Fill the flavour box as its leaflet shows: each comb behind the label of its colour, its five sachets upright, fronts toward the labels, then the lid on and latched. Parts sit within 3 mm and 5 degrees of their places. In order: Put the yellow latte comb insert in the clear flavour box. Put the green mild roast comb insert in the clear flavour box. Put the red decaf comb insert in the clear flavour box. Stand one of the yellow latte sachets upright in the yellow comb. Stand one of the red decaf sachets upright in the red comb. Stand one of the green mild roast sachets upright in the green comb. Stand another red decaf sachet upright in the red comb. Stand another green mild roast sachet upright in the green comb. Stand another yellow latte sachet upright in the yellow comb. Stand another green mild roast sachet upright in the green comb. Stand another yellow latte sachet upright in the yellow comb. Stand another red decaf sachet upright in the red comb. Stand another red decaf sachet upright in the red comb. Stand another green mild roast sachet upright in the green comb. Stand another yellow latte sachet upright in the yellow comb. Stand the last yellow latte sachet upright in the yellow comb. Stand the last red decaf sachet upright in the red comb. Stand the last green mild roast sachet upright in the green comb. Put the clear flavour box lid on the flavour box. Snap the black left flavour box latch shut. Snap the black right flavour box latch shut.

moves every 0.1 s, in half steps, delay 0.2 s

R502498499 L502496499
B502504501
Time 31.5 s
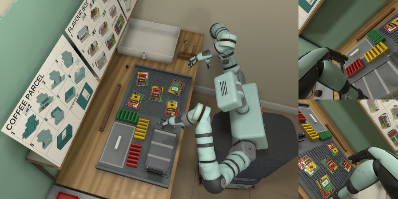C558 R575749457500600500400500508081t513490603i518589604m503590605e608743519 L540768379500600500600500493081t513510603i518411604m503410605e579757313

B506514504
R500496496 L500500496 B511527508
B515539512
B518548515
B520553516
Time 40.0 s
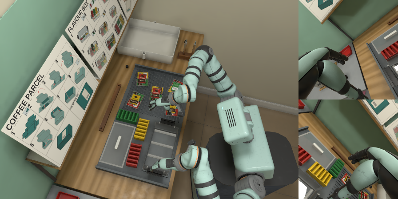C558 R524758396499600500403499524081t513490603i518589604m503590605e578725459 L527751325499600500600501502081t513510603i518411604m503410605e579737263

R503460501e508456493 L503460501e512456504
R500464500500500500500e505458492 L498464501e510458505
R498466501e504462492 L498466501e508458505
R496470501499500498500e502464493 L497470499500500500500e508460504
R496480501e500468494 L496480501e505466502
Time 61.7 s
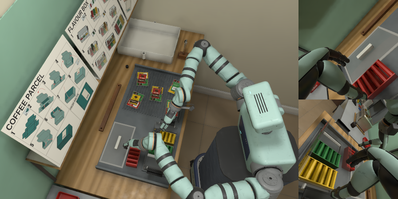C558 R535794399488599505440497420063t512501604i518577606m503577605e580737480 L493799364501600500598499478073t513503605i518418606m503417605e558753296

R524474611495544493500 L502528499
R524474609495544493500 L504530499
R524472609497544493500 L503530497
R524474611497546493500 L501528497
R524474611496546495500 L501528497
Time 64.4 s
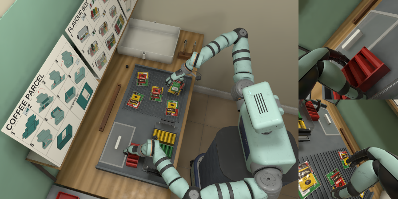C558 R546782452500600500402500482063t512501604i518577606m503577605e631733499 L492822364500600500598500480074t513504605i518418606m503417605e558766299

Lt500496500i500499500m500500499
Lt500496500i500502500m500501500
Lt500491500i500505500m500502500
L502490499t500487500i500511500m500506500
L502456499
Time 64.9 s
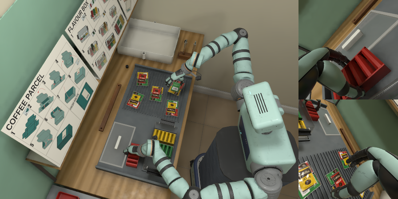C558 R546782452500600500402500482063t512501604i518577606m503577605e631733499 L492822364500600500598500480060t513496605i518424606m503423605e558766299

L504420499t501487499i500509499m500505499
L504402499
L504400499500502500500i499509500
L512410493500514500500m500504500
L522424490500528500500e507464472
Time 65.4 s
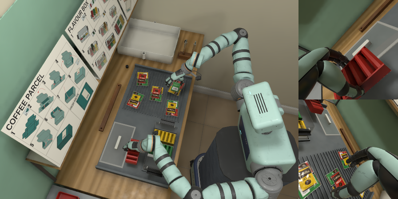C558 R546782452500600500402500482063t512501604i518577606m503577605e631733499 L492805364500600500598500480056t513494605i518427605m504426605e558759298

L531454486500544500500
L539480485499554498500
L543494484501558497500
L543498484502560499500
L543498484500560500500
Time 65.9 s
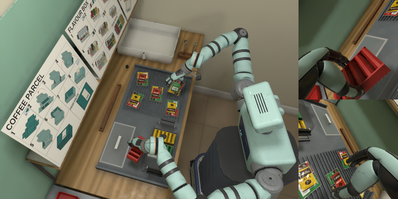C558 R546782452500600500402500482063t512501604i518577606m503577605e631733499 L499792361499600499585500447056t513494605i517426606m503426605e560752288

L543498484499560498500
L543500484501560497500
L543500484501560497500
L542498482500560500500
L542498482500560500500
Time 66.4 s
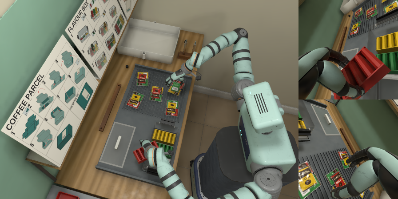C558 R546782452500600500402500482063t512501604i518577606m503577605e631733499 L512792357499600500538500407056t513494605i517426606m503426605e563759278

L543500484501560497500
L542502486501558497500
L536512487499550498500
L528520489499540498500
L519514493499522498500
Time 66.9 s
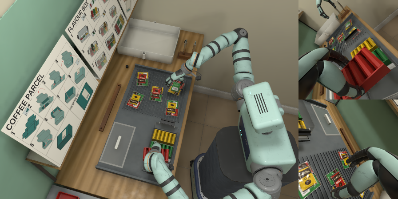C558 R546782452500600500402500482063t512501604i518577606m503577605e631733499 L522793353499600500485500401056t513494605i517426606m503426605e564763277

hold
L504500499500502500500
L502498499
hold
hold
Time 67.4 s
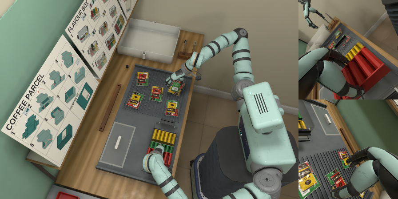C558 R546782452500600500402500482063t512501604i518577606m503577605e631733499 L524795352500600500475500403056t513494605i517426606m503426605e564765278

hold
Lt499487500i501509500
L501500497
hold
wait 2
L504502499501496502500t502487499i499508500
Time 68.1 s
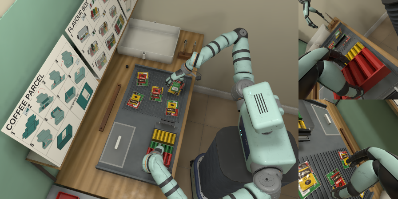C558 R546782452500600500402500482063t512501604i518577606m503577605e631733499 L524796352500600500475500403056t512494605i518427606m504426605e564765278

L506508498501494502500
L506512498
L504512499
L502506499
L502500499
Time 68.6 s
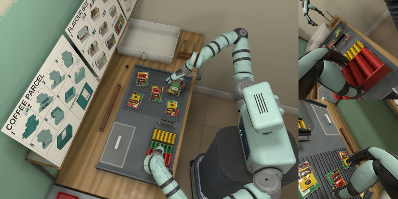C558 R546782452500600500402500482063t512501604i518577606m503577605e631733499 L524798352499600500478500403056t513494605i518426606m503426605e565766277

hold
hold
L504534499
L504570499
L503582497
L501582497
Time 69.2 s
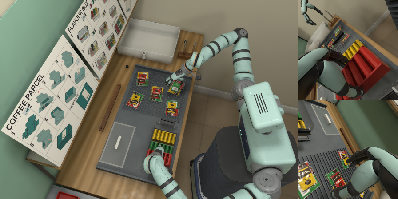C558 R547782452500600500402500482063t512501604i518577606m503577605e631733499 L524804353499600500477500403056t512494605i517426606m503426605e565771277

L501566497
L502564493
L495502498500500500500
hold
hold
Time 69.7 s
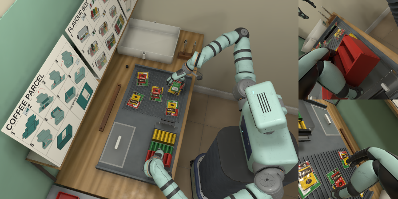C558 R548782452499600500402499482063t512501604i518577606m503577605e630733499 L524812353499600501478501402054t512494604i517426605m503429605e566776279

L501504497501500502500
L501506497
hold
L501502497
hold
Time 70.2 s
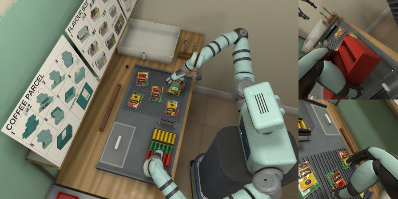C558 R547782452500600500402500482063t512501604i518577606m503577605e631733499 L524812353499600501478501402054t513494604i518427605m504429605e566775278

L501500497
L501498497
L501496497
L501486497
L501474497
L503460497
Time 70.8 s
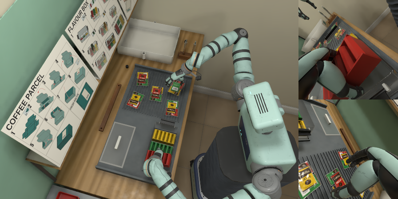C558 R546782452500600500402500482063t512501604i518577606m503577605e631733499 L524812353499600501478501402054t513494604i518427605m504429605e566775278

L504450499
L502446499
L502452499
L502470499
L501488497
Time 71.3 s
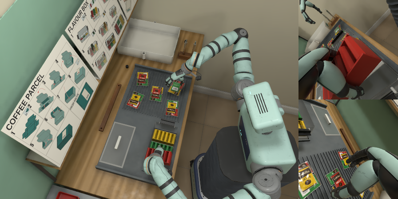C558 R547782452500600500402500482063t512501604i518577606m503577605e631733499 L524801353499600501478501402054t513494604i518427605m504429605e565769277

hold
hold
L488492537t502487500
L473486576
L466490596
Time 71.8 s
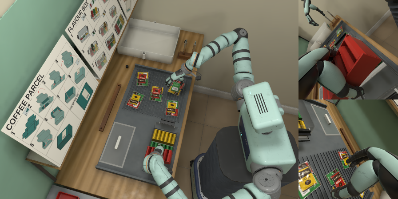C558 R546782452500600500402500482063t512501604i518577606m503577605e631733499 L524798353499600501478501402054t513494604i518427605m504429605e565767278

L463494601
L464496603
L464496599
L472496579
L481496558
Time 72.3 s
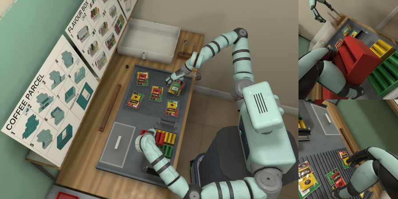C558 R546782452500600500402500482063t512501604i518577606m503577605e631733499 L513796380500600501478501403054t513494604i518427605m504429605e557763312

L484496549
L483496547e534458624
L492498531e536462608
hold
hold
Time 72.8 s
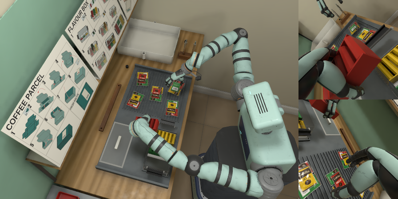C558 R546782452500600500402500482063t512501604i518577606m503577605e631733499 L507796395500600502478502403054t513494604i518427605m504429605e561756334

hold
hold
hold
L508496499
hold
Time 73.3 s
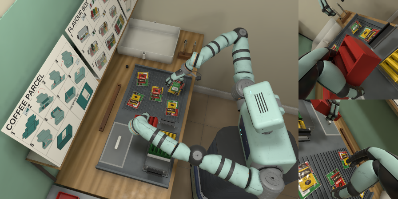C558 R546782452500600500402500482063t512501604i518577606m503577605e631733499 L506796397499600502478501402054t513494604i518427605m504429605e563754340

B501499498
B504494486
B508487468
B511482454
B513480449
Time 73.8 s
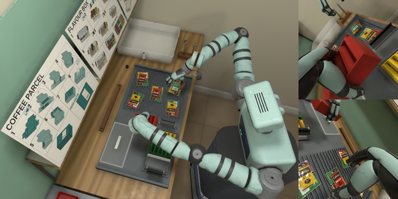C558 R548782456500600500401500485063t512501604i518577606m503577605e635733502 L506796402499600502475502403054t513494604i518427605m504429605e560754348

B512481454
B508487469
hold
hold
L511494483
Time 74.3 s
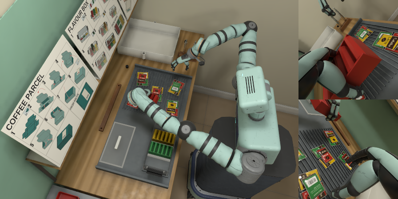C558 R556783483500600499400500500063t512501604i518577606m503577605e648733512 L507797435500600501461500408054t513494604i518427605m504429605e554754368

hold
hold
hold
Lt503487500
hold
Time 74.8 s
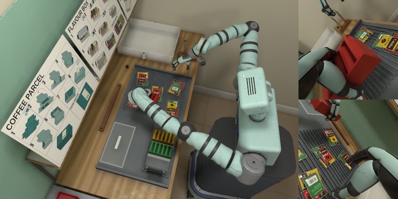C558 R557782481500600500400500500063t512501604i518577606m503577605e648733512 L508796434499600502461501408054t513494604i518427605m504429605e553754368

hold
hold
L498512477500492500500
L490528457500482500500
L488536445502480499500
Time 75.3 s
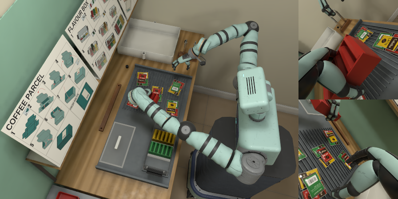C558 R557782481500600500400500500063t512501604i518577606m503577605e648733512 L508796434499600502461501408054t514494604i518427605m504429605e553754368

L484542440502476499500
L482554436500474500500t500487500
L487566447500480500500
L492572467501488497500
L496570484499494498500
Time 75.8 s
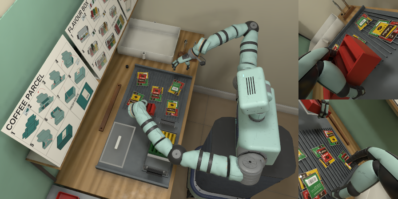C558 R557782481500600500400500500063t512501604i518577606m503577605e649733512 L503808421499600501480501402054t514494604i518427605m504429605e543768342

L500562494
L503544497
L506526498
L503510497
hold
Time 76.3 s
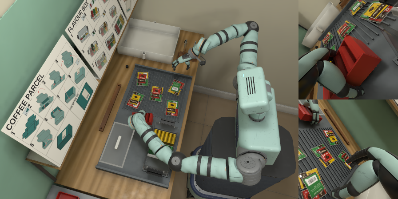C558 R557783481500600500400500500063t512501604i518577606m503577605e649733512 L502826417500600501486501401054t513494604i518427605m504429605e545779340

hold
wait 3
L504494499
hold
hold
Lt502489500i500506500
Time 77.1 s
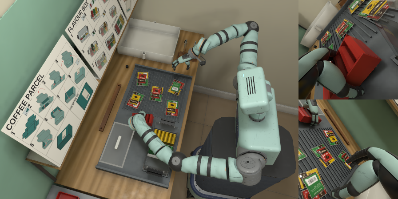C558 R557782481500600500400500500063t512501604i518577606m503577605e648733512 L502827417500600501486501401054t513494604i518427605m504429605e546779340

Lt501496500i500503500
Lt500501500i500499500m500499500
Li500498500
Lt500502500i500498500m500498500
Lt500502500i500499500m500497500
Lt500505500i500497501m500495500
Lt499510500i500493501m500490500
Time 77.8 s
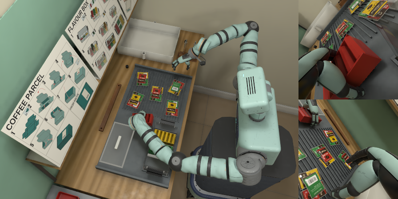C558 R557782481500600500400500500063t512501604i518577606m503577605e648733512 L502827417500600501486501401059t513496604i518424605m504427605e546779340

Lt499510500i500492500m500492500
Lt499508500i499494500
Lt500502500i499498500
Lt500498501i499501501
Lt501492502i500507502m500501500
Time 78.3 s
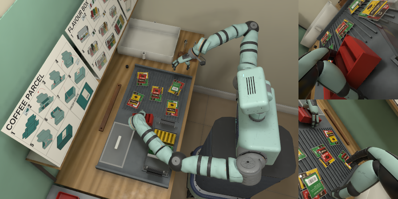C558 R557782481500600500400500500063t512501604i518577606m503577605e648733512 L502827417500600501486501401081t512511603i518411604m503418605e546779340

Lt501486503i500511503m500503500
Lt501479504i500515504m500505500
Lt500480504i500513503
Lt500484503
Lt501489502i500507501m500499500
Lt501492502i499506501
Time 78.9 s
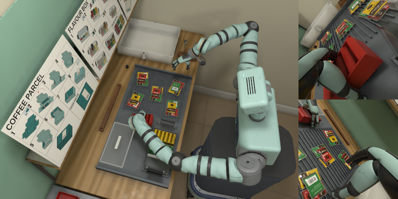C558 R557782481500600500400500500063t512501604i518577606m503577605e648733512 L502827417500600501486501401075t512506604i518414605m503422605e546779340

L503484497t501494502i499505501m500497500
L503466497t501496502i499504501
L501458497i500503501
L504456499t501488503i500505501e493474498
L509460495500506500500t501481504i500509502m500502500
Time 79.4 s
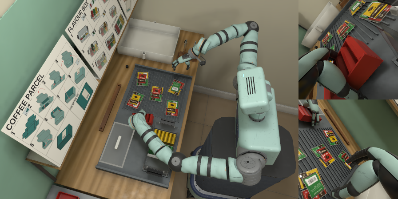C558 R557782481500600500400500500063t512501604i518577606m503577605e649733512 L502823417500600501486501401081t512512603i518413605m503420605e545776339

L514464491497512499500t501479504i499513503m500503500
L512474493499510498500
Lt500492502i499507502m500501500
Lt500497501i500505501m500499500
Lt500499500i500504501m500498500
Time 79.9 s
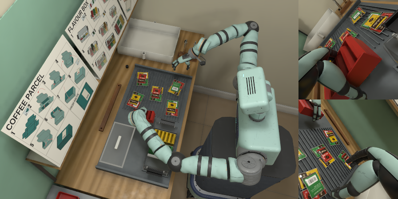C558 R557782481500600500400500500063t512501604i518577606m503577605e649733512 L503815416500600500480500402071t512502605i518415605m503422605e543772338

L503498497t501497501i500504501m500497500
L501516497t500498501i500503501
L499538496m500498500
L500544496t500495501
L501536497t501489502i500508502m500501500
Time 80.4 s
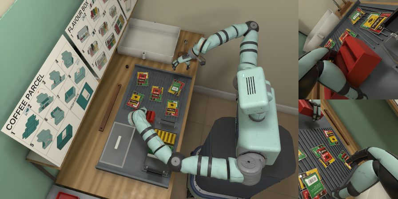C558 R557782481500600500400500500063t512501604i518577606m503577605e649733512 L503817416500600500480500402078t512507604i518414605m503420605e544773338

L501528497t501484503i499511503m500503500
L501518497t501486502m500504500
L503508497t500492502i500507502m500502500
Lt500497501i500505501m500499500
L503498497t500499500i500504501
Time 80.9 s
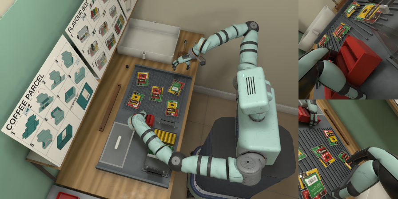C558 R557782481500600500400500500063t512501604i518577606m503577605e649733512 L503827416500600500480500402071t512502605i518415605m503421605e545778340

Lt500498501i500503501m500497500
Lt499500500i500499500m500501500
Lt500500501i501493498m500501500
hold
Li502496498
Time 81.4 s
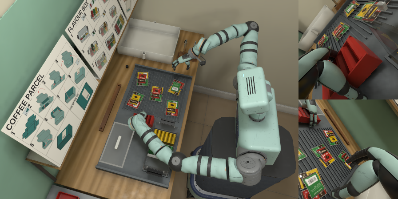C558 R557782481500600500400500500063t512501604i518577606m503577605e648733512 L503828416500600500480500402079t512508604i518413605m503420605e545779340

Li502497498
Lt500495501i502497498
Li501497498
Lt500501500i499497499
Li499497498
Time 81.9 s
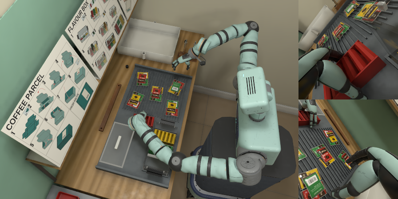C558 R557782481500600500400500500063t512501604i518577606m503577605e648733512 L503828416500600500480500402080t512506605i520406602m503421605e545779340

hold
Li500496498
Li500493496
Li500493496
Lt501498500i499508503m500495500
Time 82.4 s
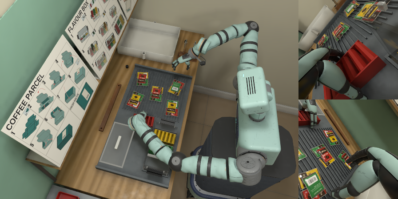C558 R557782481500600500400500500063t512501604i518577606m503577605e648733512 L503828416500600500480500402081t512507604i520398598m503421605e545779340

L504488499i498518507
L504476499498498501500
L504470499
L504470499
L504478499i500498499
hold
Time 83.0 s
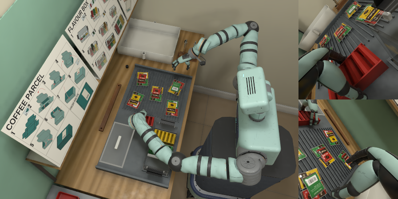C558 R557782481500600500400500500063t512501604i518577606m503577605e648733512 L503823416500600499481499402075t513505604i518419607m503416605e544776339

hold
Lt499498500i500495499m500501500
Lt499492500i500500499m500507500
Lt500488500i500505499m500512500
Lm500511500
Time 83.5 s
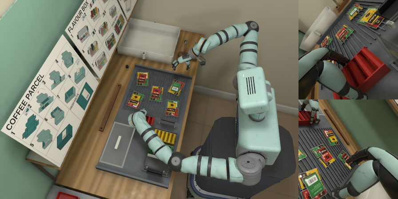C558 R557782481500600500400500500063t512501604i518577606m503577605e648733512 L503822416500600499481499402074t513504604i518418606m503417605e544776339

Lt500496500m500505500
Lt500501500i500505499m500499500
Lt500495500i500497500m500502500
Lt500489500i500500501m500504500
Lt500483499i500502501m500506499
Lt500486499i500505500
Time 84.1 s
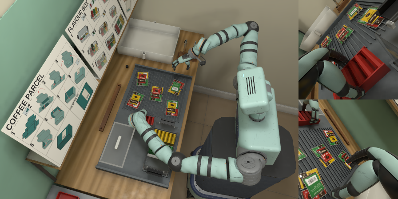C558 R557782481500600500400500500063t512501604i518577606m503577605e648733512 L503822416500600499481499402058t513495604i517424606m503425605e544776339

L503494497t500487499i500505500m500508499
L503464497
L501424497i500505500
L501402497
L505400496e491444499
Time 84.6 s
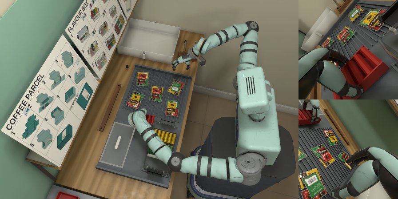C558 R557783481500600500400500500063t512501604i518577606m503577605e648733512 L503817416500600499481499402056t513492605i517424606m503425605e544775338

L508406482e490448480
L515418460e491462459
L524448427e495486423
L534478397500504500500e502504392
L539494383e512512382
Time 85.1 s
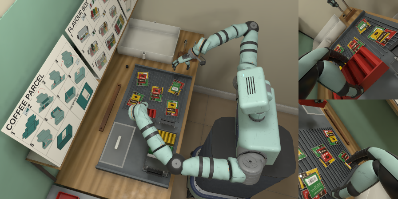C558 R557782481500600499400500500063t512501604i518577606m503577605e648733512 L505793410499600499481499402056t513492605i517424606m503425605e541762332

L541498380501504497500e521510385
L541500382499504496500
L539500383499506496500
L539498383
L539500383499504498500
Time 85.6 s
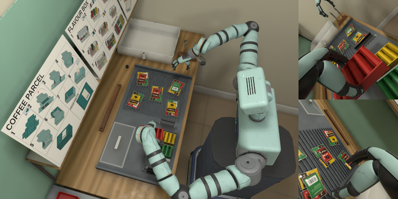C558 R557782481500600500400500500063t512501604i518577606m503577605e649733512 L515792379499600500478499402056t513492605i517424606m503425605e545763300

L534510397499504498500
L527520419
L517516453
L506506483
hold
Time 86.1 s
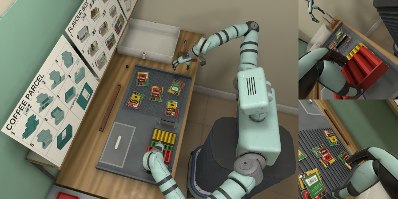C558 R557782481500600500400500500063t512501604i518577606m503577605e649733512 L524795353499600500475500403056t513492605i517424606m503425605e559762276

hold
hold
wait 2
L502500499
hold
hold
